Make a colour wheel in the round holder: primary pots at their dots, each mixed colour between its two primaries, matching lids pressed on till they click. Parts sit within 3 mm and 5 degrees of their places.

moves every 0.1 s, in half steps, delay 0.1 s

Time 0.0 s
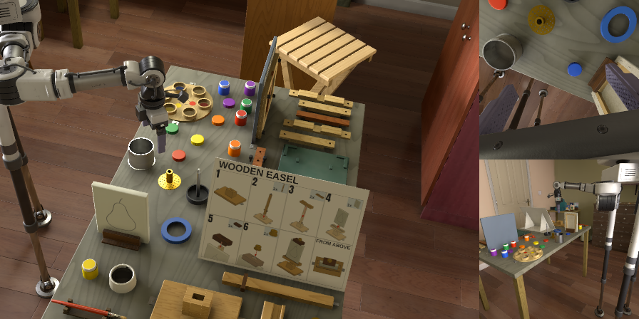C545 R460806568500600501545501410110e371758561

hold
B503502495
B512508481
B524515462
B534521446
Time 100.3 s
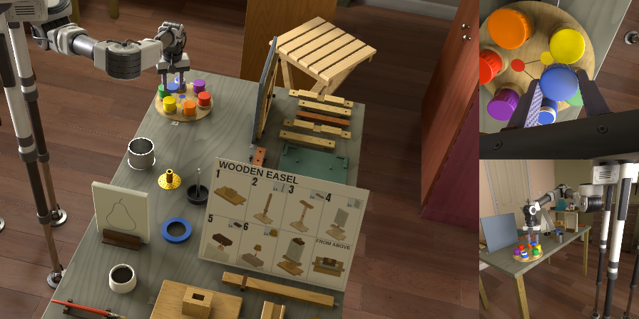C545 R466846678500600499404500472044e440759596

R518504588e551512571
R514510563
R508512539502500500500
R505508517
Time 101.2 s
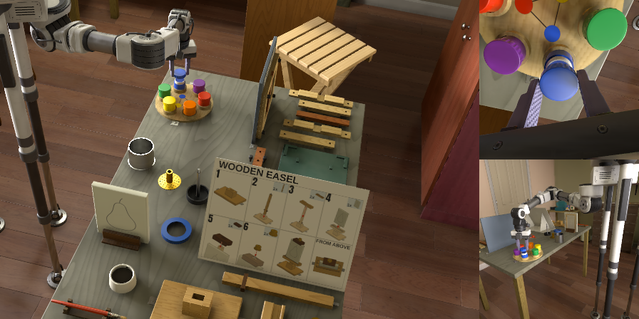C545 R470848698500600500404500472044e453763613

R501528496
R502520500
R500518500
R500520500
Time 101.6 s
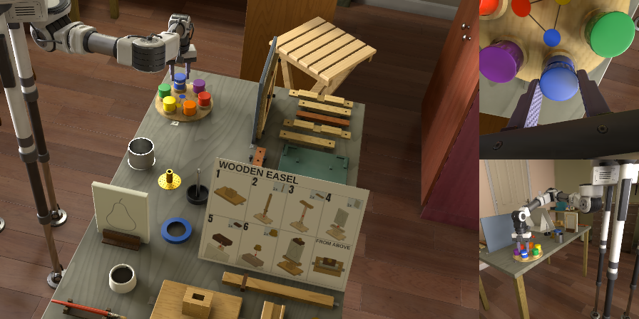C545 R470852698500600500404500472044e453766613

R500522500
R500524500e505508507
R500532500
R500538500
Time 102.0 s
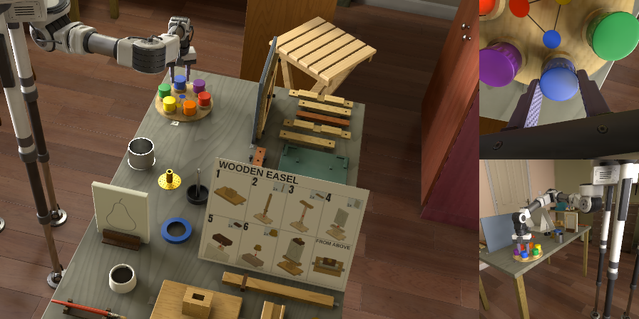C545 R470854698500600500404500472044e454767613

hold
hold
R500520500
R500504500500500502515
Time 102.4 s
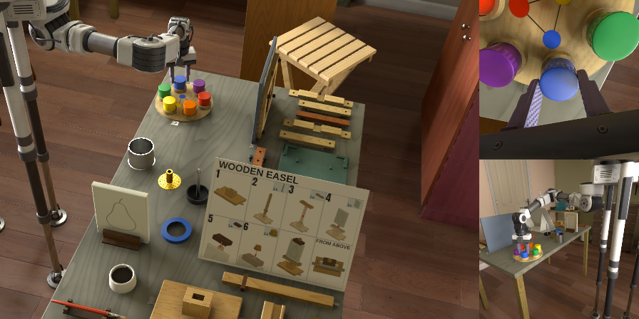C545 R470855698501600500404501472044e454767613

R498502500
R498500500
hold
hold
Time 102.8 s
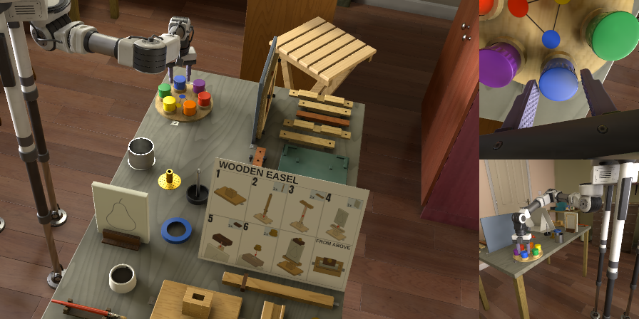C545 R470855698500600500404500472059e454767613

hold
R500498500
R500482500
R500462500e494474499
R500436500e489460496
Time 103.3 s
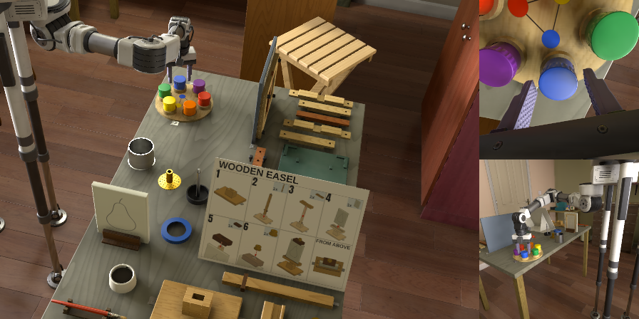C545 R470853698500600500404500472059e454767613

R500422500e487456494
R500420500e487458494
R500434500
R500454500
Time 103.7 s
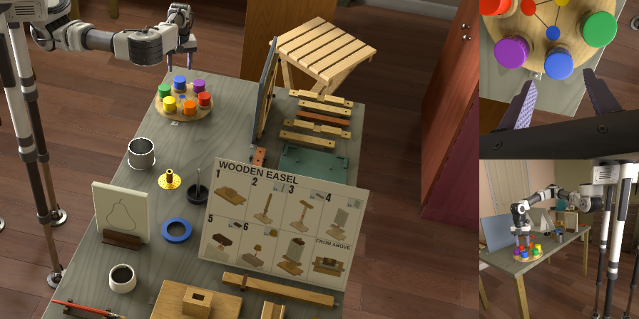C545 R470839698500600500404500472059e451758611

R500470500
R500484500
hold
hold
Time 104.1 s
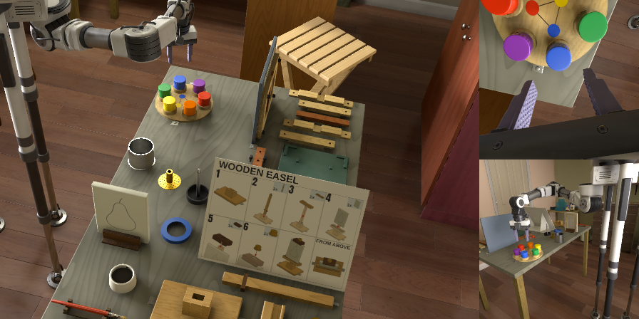C545 R470832698500600500404500472059e450755611

hold
hold
hold
hold
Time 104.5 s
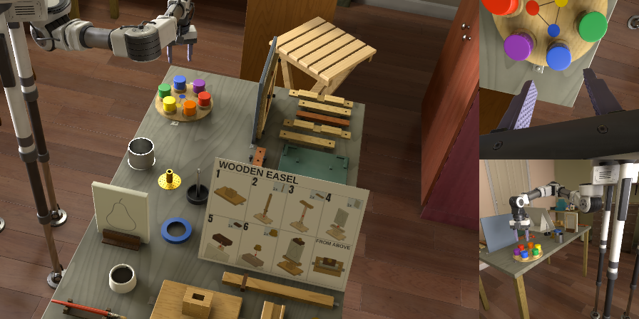C545 R470832698500600500404500472059e450755611

hold
hold
hold
hold
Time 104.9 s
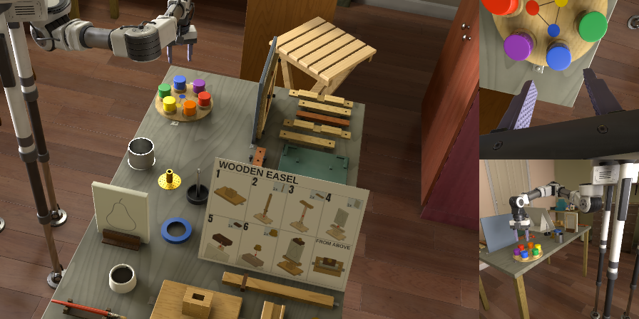C545 R470832698500600500404500472059e450755611

done
